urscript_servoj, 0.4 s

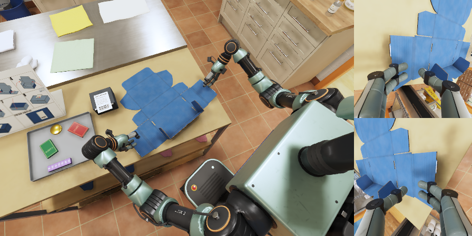R joints 22 27 91 63 -107 105, 513 -263 956, 2 56 -83, -3 -83 -56, 21, tips 0 -20 146, 12 18 147, -12 18 146. L joints 28 21 84 57 -111 99, 535 243 955, -2 -56 -83, -3 -83 56, 21, tips 0 20 146, 12 -18 146, -12 -18 147. Torso joints 760. Base. Camera 223 277 1780, 28 -30 -91, -69 -72 2
servoj([0.3799, 0.4705, 1.5878, 1.0971, -1.8678, 1.8339]) # right
rq_move(213) # right
set_thumb([0.000, -0.020, 0.146]) # right
set_index([0.012, 0.018, 0.147]) # right
set_middle([-0.012, 0.018, 0.146]) # right
servoj([0.4842, 0.3650, 1.4656, 0.9881, -1.9316, 1.7314]) # left
rq_move(213) # left
set_thumb([0.000, 0.020, 0.146]) # left
set_index([0.012, -0.018, 0.146]) # left
set_middle([-0.012, -0.018, 0.147]) # left
set_torso([0.760])
set_base([0.000, 0.000, 0.0000])

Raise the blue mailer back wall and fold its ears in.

servoj([0.4264, 0.5076, 1.4318, 1.1002, -1.8376, 1.7171]) # right
rq_move(211) # right
set_index([0.012, 0.018, 0.146]) # right
servoj([0.5465, 0.4006, 1.2937, 0.9779, -1.8932, 1.6134]) # left
rq_move(211) # left
set_thumb([0.000, 0.019, 0.145]) # left
set_middle([-0.012, -0.019, 0.147]) # left
set_base([0.000, 0.000, -0.0003])
